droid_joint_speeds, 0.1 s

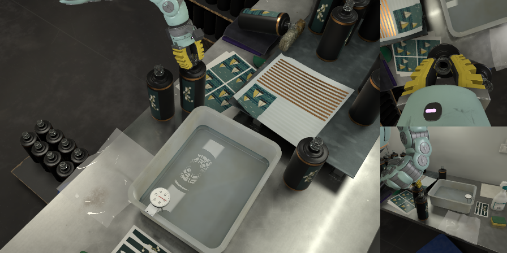R joints -114 -6 -29 35 111 27 33, 256 222 238, 32 26 -91, 64 -77 0, 22. Torso joints 817. Camera 1008 114 1023, -55 8 -83, 13 99 0

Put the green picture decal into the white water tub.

[0.07, 0.25, 0.18, -0.01, -0.21, 0.25, -0.20, 0.97, 0.000]
